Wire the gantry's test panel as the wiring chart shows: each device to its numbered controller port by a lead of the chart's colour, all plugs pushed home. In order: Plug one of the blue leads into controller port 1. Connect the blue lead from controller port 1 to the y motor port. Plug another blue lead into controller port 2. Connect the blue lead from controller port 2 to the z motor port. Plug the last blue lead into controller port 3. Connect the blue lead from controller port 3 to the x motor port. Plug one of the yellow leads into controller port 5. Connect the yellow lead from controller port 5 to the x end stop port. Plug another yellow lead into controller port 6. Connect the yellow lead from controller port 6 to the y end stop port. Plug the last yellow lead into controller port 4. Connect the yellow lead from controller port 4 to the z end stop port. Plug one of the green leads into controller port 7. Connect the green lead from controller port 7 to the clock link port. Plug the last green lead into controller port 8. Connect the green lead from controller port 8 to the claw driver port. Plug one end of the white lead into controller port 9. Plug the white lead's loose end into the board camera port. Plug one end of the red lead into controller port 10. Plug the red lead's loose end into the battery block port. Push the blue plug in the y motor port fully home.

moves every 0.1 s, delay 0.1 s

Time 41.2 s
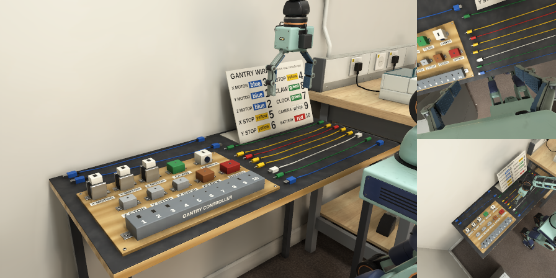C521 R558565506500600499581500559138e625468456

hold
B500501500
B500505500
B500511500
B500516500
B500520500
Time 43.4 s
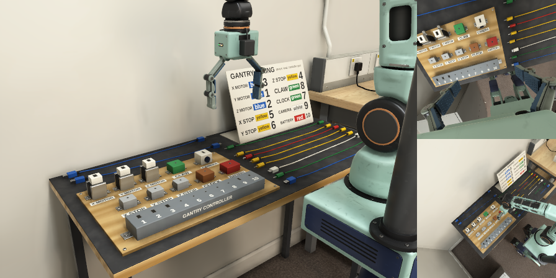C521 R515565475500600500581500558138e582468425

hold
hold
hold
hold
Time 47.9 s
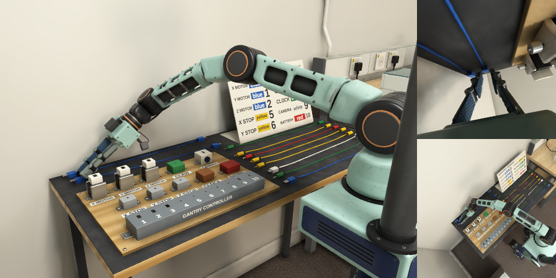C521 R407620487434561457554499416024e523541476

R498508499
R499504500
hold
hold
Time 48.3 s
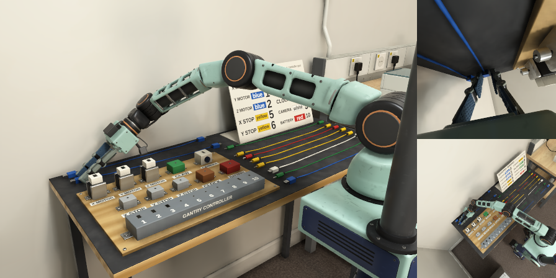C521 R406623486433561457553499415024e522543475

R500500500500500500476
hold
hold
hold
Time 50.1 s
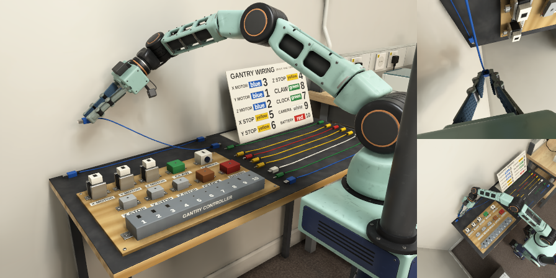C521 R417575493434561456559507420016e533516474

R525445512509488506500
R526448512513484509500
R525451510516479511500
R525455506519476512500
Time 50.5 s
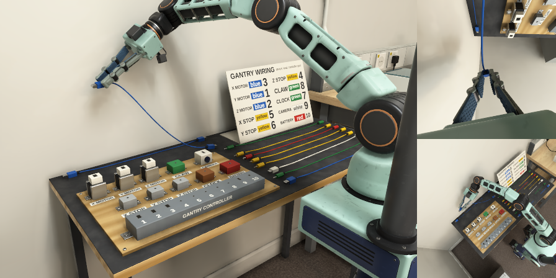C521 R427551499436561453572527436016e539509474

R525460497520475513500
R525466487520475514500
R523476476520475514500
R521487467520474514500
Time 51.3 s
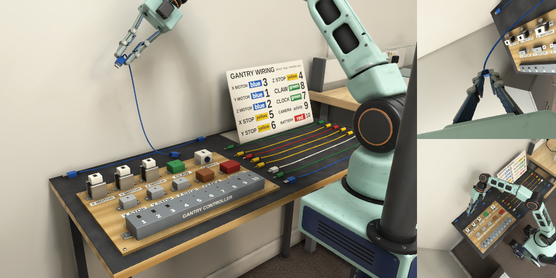C521 R447535478446566447564573526016e555490466

R511530454520475513500
R510534455520475513500
R510538456521475513500
R510540459521476513500
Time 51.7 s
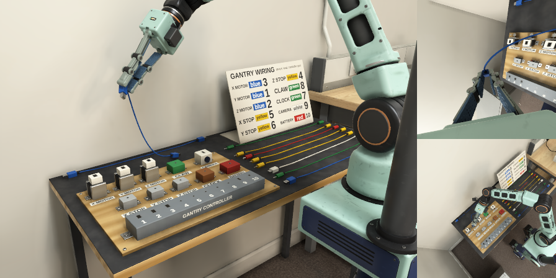C521 R452549458451570448530569566016e562481456

R510543463521475513500
R509546466521475513500
R509548468520476513500
R509550469520476513500
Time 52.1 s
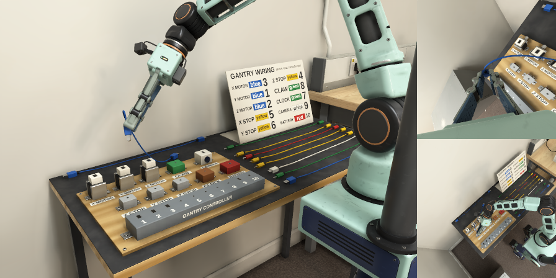C521 R456569442454576454487546588016e565478452

R509552470520476513500
R509550473519477512500
R509546478516481510500
R507540483512486508500
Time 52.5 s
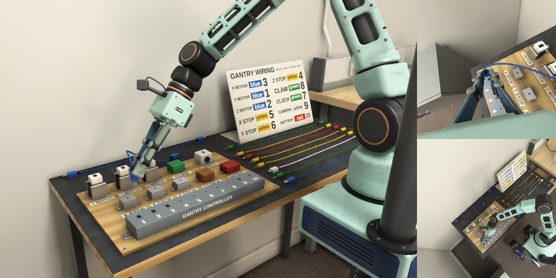C521 R461592429454579459450514585016e563480456

R504529491507492505500
R502521495504496502500
R501511499
hold
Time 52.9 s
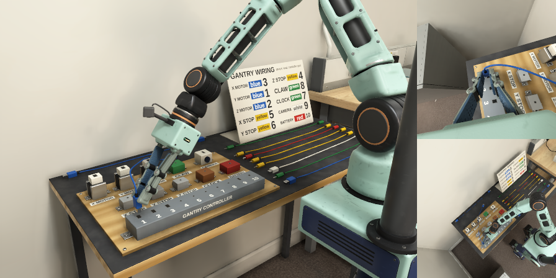C521 R463604425453579462440503580016e558486463

R500500500500500500500
hold
hold
R500503501
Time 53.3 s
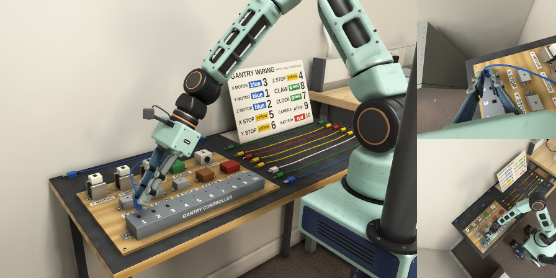C521 R462604425453579462440503580016e558487463

R499506501501500501500
R499507500
R500506500
R500506500
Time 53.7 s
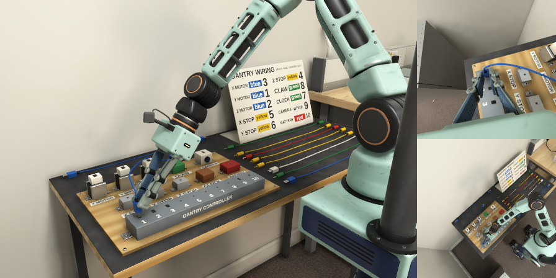C521 R462606425452579462440501580016e557488465

R500506500
R500505500
hold
hold
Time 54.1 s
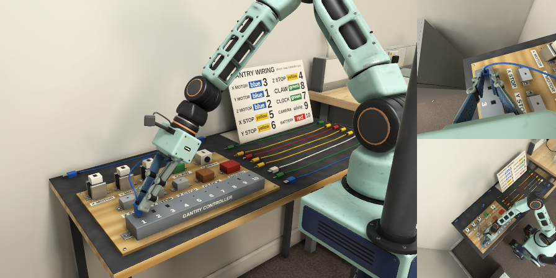C521 R462608425452579462440501580016e556489466

hold
R500505500
R500509500
R500512500
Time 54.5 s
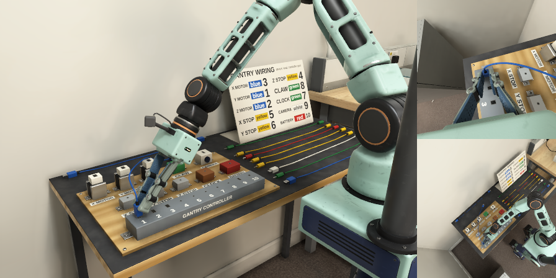C521 R462609425451579462440501580016e556490467

R500514500
R500510500
hold
hold
R500505500
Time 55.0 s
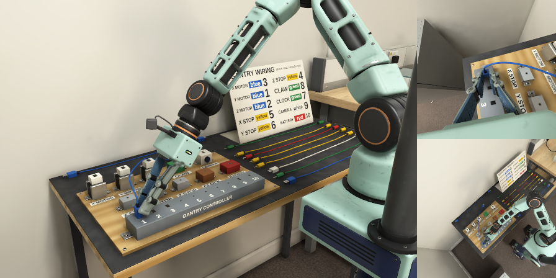C521 R462610425451578462440501580016e556492469

R500500500501500498510
R500500500501500498508
hold
R500499500
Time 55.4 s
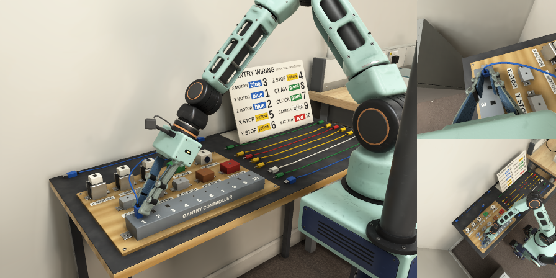C521 R462610425452579462440501580023e555491468

R501498501500500500500
R506491505
R510483512501500500500
R511479523504499499500
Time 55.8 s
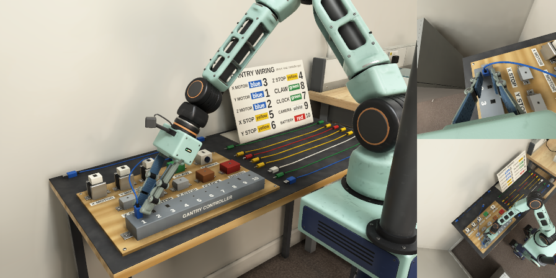C521 R463608426452579462440501580024e557489467

R508480533507498497500
R502484543512498494500
R498488551516498492500
R495489556518498491500
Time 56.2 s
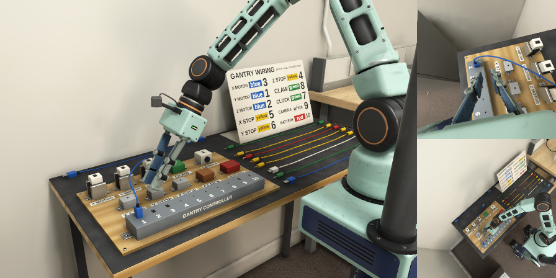C521 R466600440456585471438495578024e563481457

R495491560520498490500
R494495561521498489500
R493498560521498489500
R494501559520498490500
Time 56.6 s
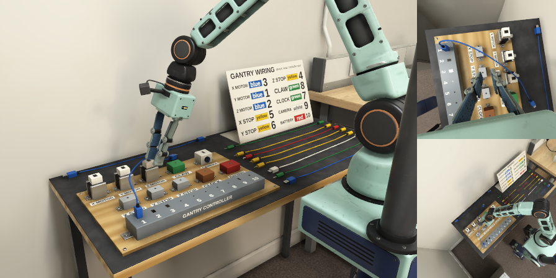C521 R464596465469595495433482572024e555480448

R494503559520498490500
R494506557520498490500
R494507555520498491500
R496505546517498492500
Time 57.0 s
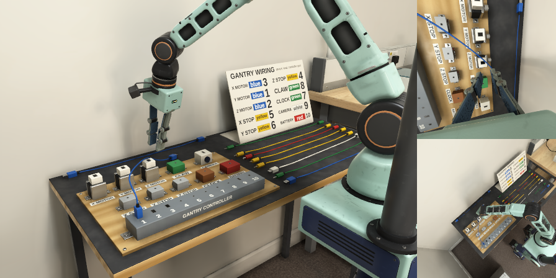C521 R461597491483596522427473563024e544486448

R497504537514498494500
R497503521508499497500
hold
hold
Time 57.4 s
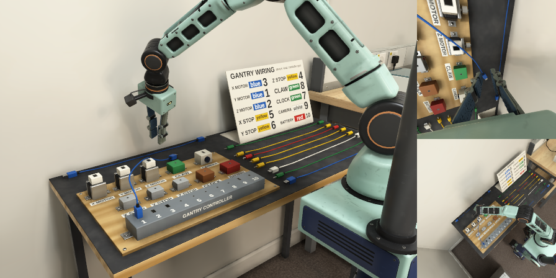C521 R459599506490592539423468556024e536492448

hold
hold
R506509508503497492504
R512517517505495483500
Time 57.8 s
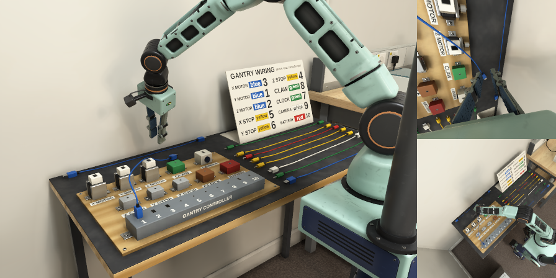C521 R459599507490591540423468555024e535492447

R514525522507493477500
R515527522508492475500
R511526516507494479500
R507521511505495484500
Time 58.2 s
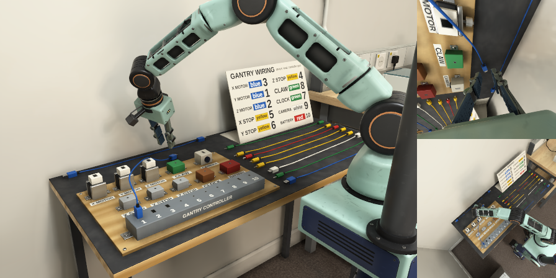C521 R464609515514586549411489545028e524504449

R503511505503497491500
hold
R500500500
hold
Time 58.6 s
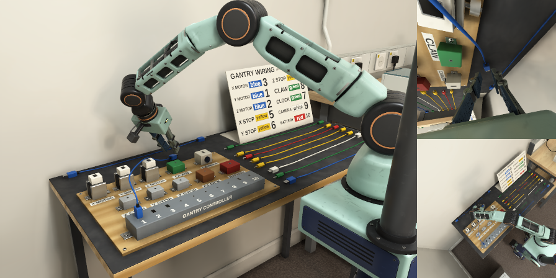C521 R466615518524580554408501540028e518513449

hold
hold
R499507502505501498497
R499513504509501496500
R498515503509501496500
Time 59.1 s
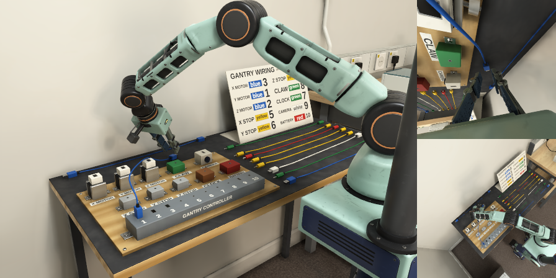C521 R466616519525578557409500541028e517514448

R499512503507501497500
R500510503
R501509502
R501504502
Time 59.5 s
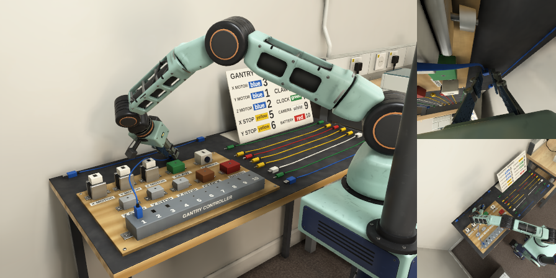C521 R466621520530571564409500542025e511522446

hold
R500501500500500500475
hold
R500500500
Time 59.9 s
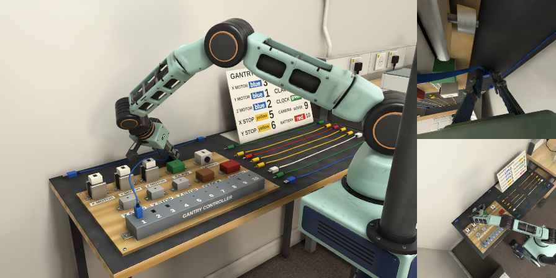C521 R466623521530571564409500542025e511523446

hold
hold
hold
hold
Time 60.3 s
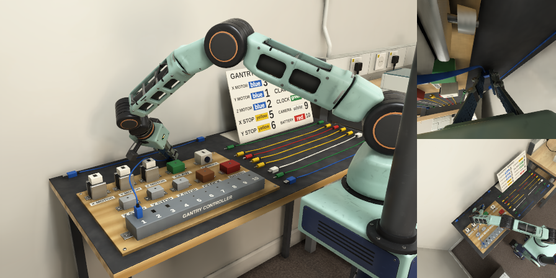C521 R466623521530571564409500542016e511523446

hold
R498484497496502504500
R497467493491503508500
R497452489484505513500
R497448487480507516500
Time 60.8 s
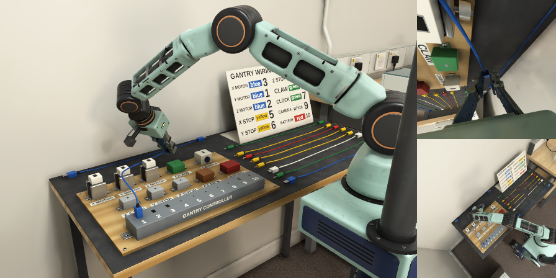C521 R465613518525579556411497545016e515516447

R496444485476509519500
R496444482474509521500
R494448479474509521500
R492452477474509521500
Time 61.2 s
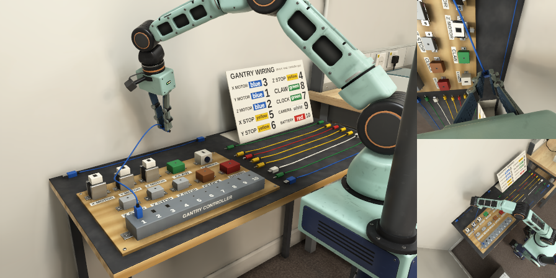C521 R463589511504598521419491558016e534498456

R490459474473509521500
R488465471473509522500
R484475467474509521500
R481486464476508520500
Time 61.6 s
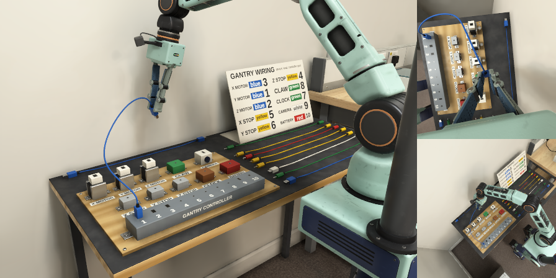C521 R459572499474595484431493572016e549491463

R477502463481506516500
R475515463486505512500
R475531466491503507500
R478541473496501503500
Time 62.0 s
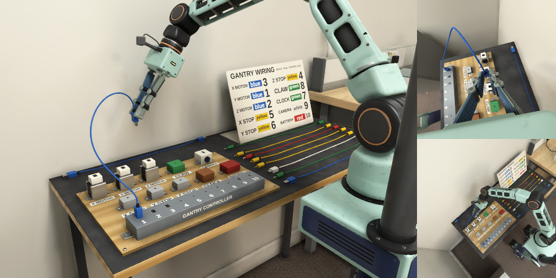C521 R449574482453581464439500579016e556490467

R482546482e483515507
R487545489e483516507
R493535495
R497524498
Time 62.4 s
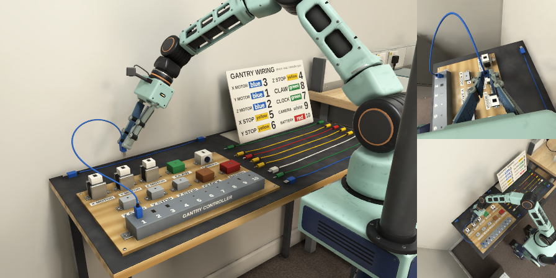C521 R442593475452579462439501579016e549497470

R499512499
hold
hold
hold
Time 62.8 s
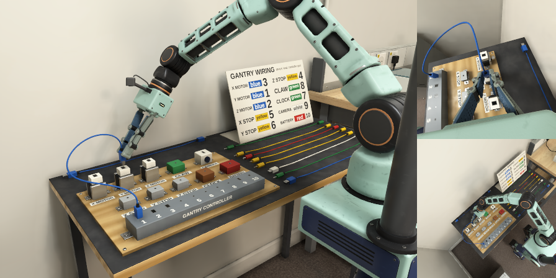C521 R442598475452579463439500579016e547499472

hold
hold
hold
hold
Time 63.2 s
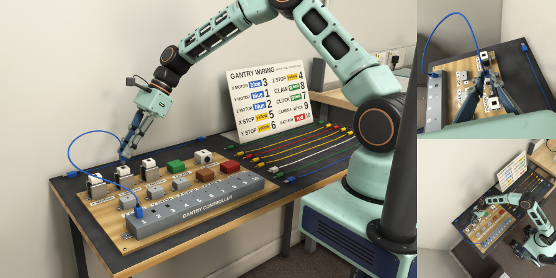C521 R442598475452579463439500579016e547499472

hold
hold
hold
hold
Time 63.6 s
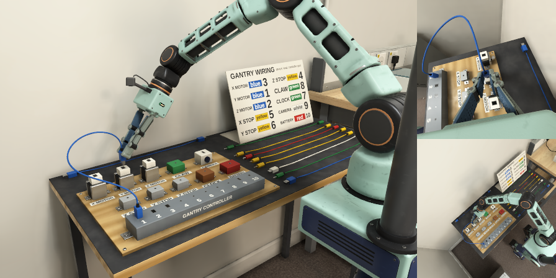C521 R442598475452579463439500579016e547499472

hold
R500504500499501501500
R500507500499501502500
R500507501
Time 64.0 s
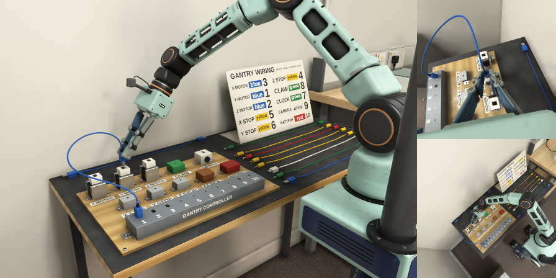C521 R442599475451579463440501580016e548500472

R500506501
R500506501
R500506500
R500505500
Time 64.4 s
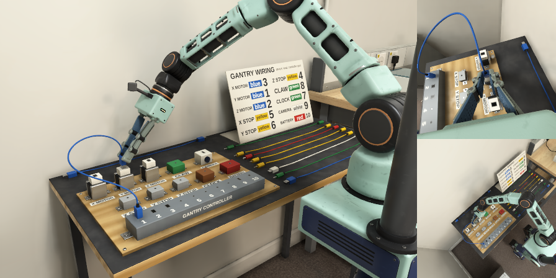C521 R442601475450578462440500580016e548501474

hold
hold
hold
R500507500
R500512500
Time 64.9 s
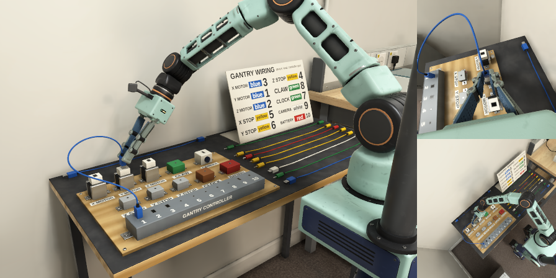C521 R442602475450578462440500580016e548502474

R500514500
R500517500
R500516500
hold
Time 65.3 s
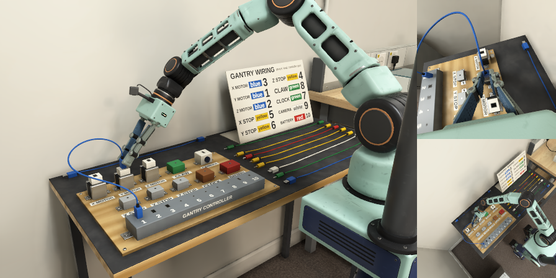C521 R442604475449577462440500580016e548503476

hold
hold
hold
R500507500
R500501500501500498510
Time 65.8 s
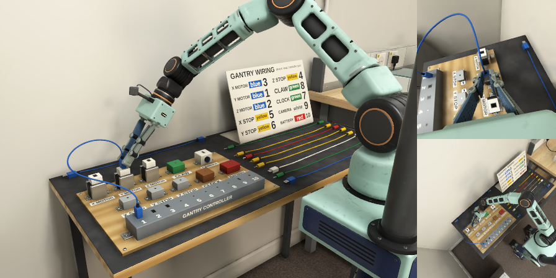C521 R442604475449577462440500580016e547503476

R500500500500500498508
R500500500500500499500
hold
R502498501
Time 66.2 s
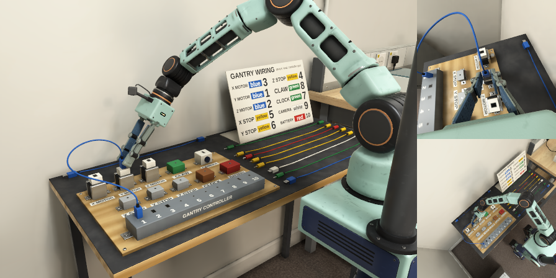C521 R442604475450578462440501580024e547503475

R507490505
R514479508499501500500
R523468509495505499500
R530460510492510496500
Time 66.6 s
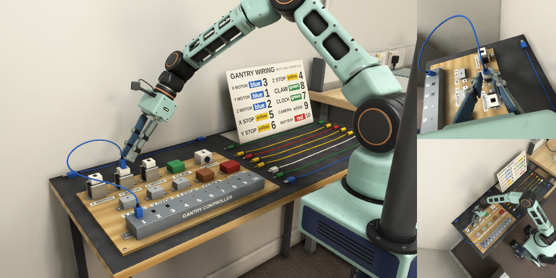C521 R445599477450578462441501580024e550500474

R535454508488515492500
R539452505484518488500
R541457503481521486500
R542464504480523485500
